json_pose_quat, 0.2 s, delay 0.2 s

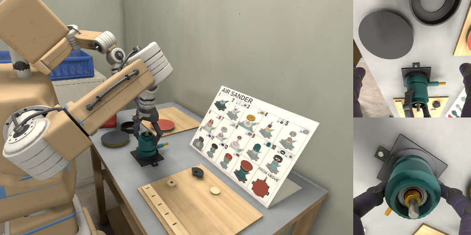R 391 -37 77, 0 3 -100, -49 87 3, 59, tips 0 -37 146, 0 38 146. L 381 155 136, 0 -34 -94, 100 -1 0, 126, tips 0 75 146, 0 -74 147. Base. Camera 39 -721 524, 53 74 -41, 83 -56 5
{"right": {"position": [0.391, -0.037, 0.077], "rotation": [0.006, -0.253, 0.967, 0.015], "gripper": 0.059, "thumb": [0.000, -0.037, 0.146], "index": [0.000, 0.038, 0.146]}, "left": {"position": [0.381, 0.155, 0.136], "rotation": [0.124, 0.700, 0.693, -0.123], "gripper": 0.126, "thumb": [0.000, 0.075, 0.146], "index": [0.000, -0.074, 0.147]}, "base": [0.000, 0.000, 0.000]}

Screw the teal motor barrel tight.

{"right": {"position": [0.390, -0.036, 0.077], "rotation": [0.012, 0.227, 0.974, 0.009], "gripper": 0.044, "thumb": [0.000, 0.004, 0.129], "index": [0.000, -0.020, 0.116]}}
